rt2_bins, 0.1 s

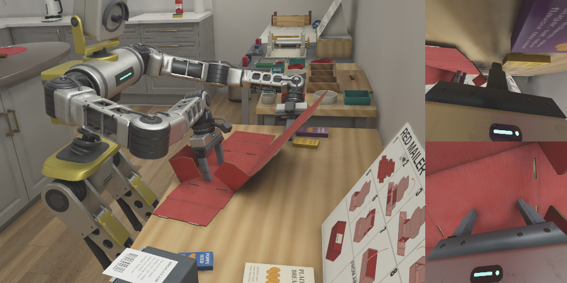R 386 -51 16, 21 -4 -98, -18 -98 0, 89. L 583 199 25, -3 -77 -64, 97 -17 15, 0. Base. Camera 678 -1076 570, -25 88 -40, 97 25 -5

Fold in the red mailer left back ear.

0 128 128 128 128 128 128 47 127 120 127 128 129 128 255 128 128 128
